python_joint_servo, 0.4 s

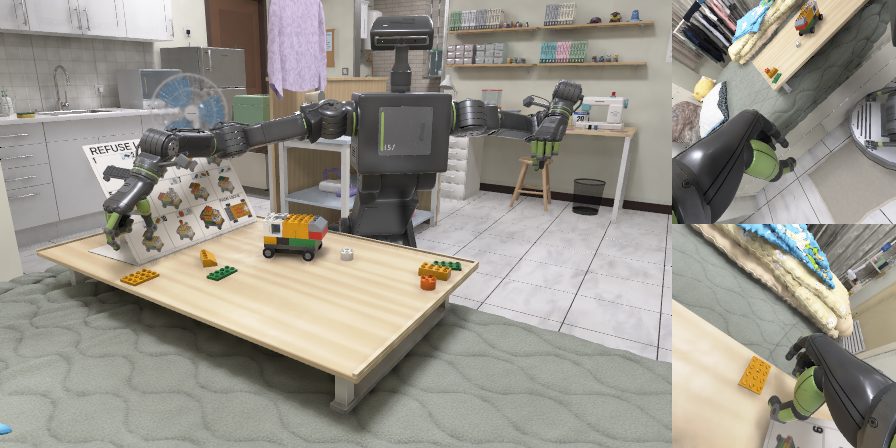R joints 59 71 -44 54 60 -62 21, 503 -693 189, 1 1 -100, 76 -64 0, 41, tips 15 8 118, 15 85 118, 6 44 74, -10 40 67, -21 39 60. L joints 115 117 -87 133 117 -84 -27, 236 357 287, -1 1 -100, -65 76 1, 8, tips 15 -31 125, 15 -63 125, 6 -44 75, -10 -40 66, -22 -39 59. Torso joints 304. Base. Camera 1527 -372 529, -95 11 -29, 11 99 0
right.servo_j([1.026, 1.233, -0.777, 0.947, 1.055, -1.075, 0.372])
right.gripper.move(0.041)
right.move_thumb(0.015, 0.008, 0.118)
right.move_index(0.015, 0.085, 0.118)
right.move_middle(0.006, 0.044, 0.074)
right.move_ring(-0.010, 0.040, 0.067)
right.move_little(-0.021, 0.039, 0.060)
left.servo_j([2.005, 2.037, -1.526, 2.329, 2.051, -1.461, -0.480])
left.gripper.move(0.008)
left.move_thumb(0.015, -0.031, 0.125)
left.move_index(0.015, -0.063, 0.125)
left.move_middle(0.006, -0.044, 0.075)
left.move_ring(-0.010, -0.040, 0.066)
left.move_little(-0.022, -0.039, 0.059)
torso.move(0.304)
base.move(0.000, 0.000, 0.000)

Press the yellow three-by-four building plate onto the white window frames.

right.servo_j([0.956, 1.143, -0.783, 0.852, 1.050, -0.948, 0.337])
right.gripper.move(0.042)
right.move_thumb(0.015, 0.007, 0.117)
right.move_middle(0.006, 0.044, 0.075)
right.move_ring(-0.011, 0.040, 0.066)
left.move_thumb(0.015, -0.030, 0.125)
left.move_index(0.016, -0.063, 0.125)
left.move_little(-0.021, -0.039, 0.058)
